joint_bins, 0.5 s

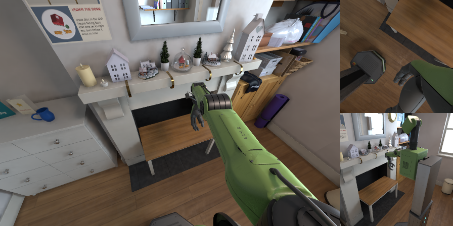R joints 73 14 2 -105 -21, 515 -296 577, -92 -3 -40, 39 13 -91, 60, tips 15 9 124, 24 84 125, 7 85 125, -10 40 66. Torso joints 841. Base. Head -14 45. Camera 129 -20 1130, 69 -17 -70, -25 -97 0

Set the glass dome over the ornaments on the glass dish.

done
